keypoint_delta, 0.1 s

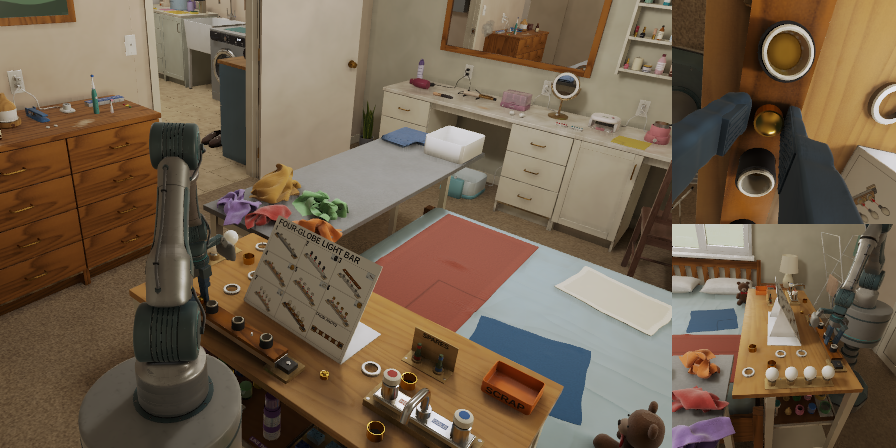R -337 1002 1374, 7 99 8, 65 -11 75, 31. Base. Camera 1863, 3 46 89, 100 -7 0

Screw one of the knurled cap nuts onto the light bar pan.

R500490501509500496474500515 B500500500
